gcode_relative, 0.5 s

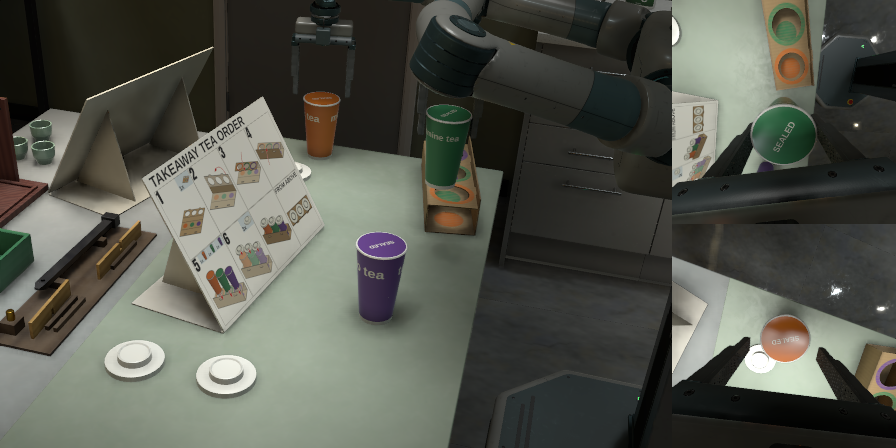R 804 -185 976, 0 0 -100, -97 -22 0, 112. L 459 119 1057, 0 1 -100, -98 -22 0, 90. Base. Camera 268 1657 1712, 22 -84 -50, -96 -28 5

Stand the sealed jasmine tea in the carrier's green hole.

T1 G91 G1 X0.0 Y-0.7 Z-0.1
T2 G91 G1 X6.0 Y-118.9 Z-19.0 A0.0 B0.0 C0.0 S86.8
